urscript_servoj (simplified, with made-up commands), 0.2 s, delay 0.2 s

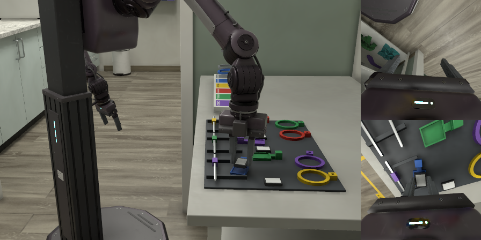R joints 44 123 -110 81 -31 31 -149, 5 -717 862, 0 0 -100, 50 -87 0, 30. L joints 40 65 -124 111 11 -43 96, 220 268 638, 30 0 -96, 0 100 0, 110. Torso joints 734. Base. Camera -734 -1353 1305, 61 72 -33, 76 -65 -1
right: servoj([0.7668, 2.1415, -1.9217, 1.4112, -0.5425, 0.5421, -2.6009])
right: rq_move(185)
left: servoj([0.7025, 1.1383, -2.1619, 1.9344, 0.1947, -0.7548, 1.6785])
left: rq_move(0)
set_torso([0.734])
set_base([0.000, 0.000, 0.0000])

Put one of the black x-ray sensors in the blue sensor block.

right: servoj([0.7824, 2.1481, -1.9457, 1.4236, -0.5283, 0.5228, -2.5843])
right: rq_move(195)
left: servoj([0.7024, 1.1383, -2.1621, 1.9337, 0.1950, -0.7538, 1.6785])
set_base([0.000, 0.000, 0.0003])
